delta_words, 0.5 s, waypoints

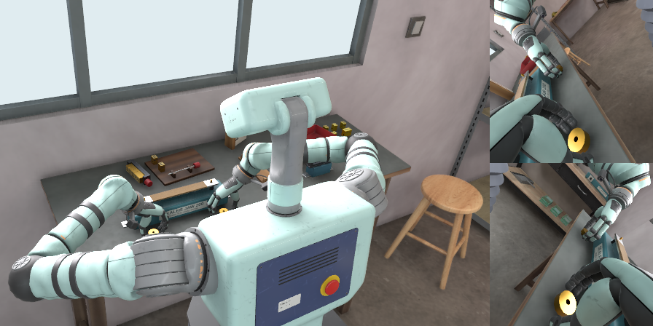R 21 921 1104, 0 100 0, -94 0 -35, 39, tips 13 14 104, 18 65 105, 4 65 105. L -168 920 994, 0 100 0, -76 1 -65, 39, tips 13 -13 104, 18 -65 105, 3 -65 106. Base. Camera 1787, 5 56 83, 100 -9 0

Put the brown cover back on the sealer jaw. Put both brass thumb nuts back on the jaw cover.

R right 0 close 12t500506500i500494500m500492500 L right 0 close 13t500494500i500506500m500509500 B499501500
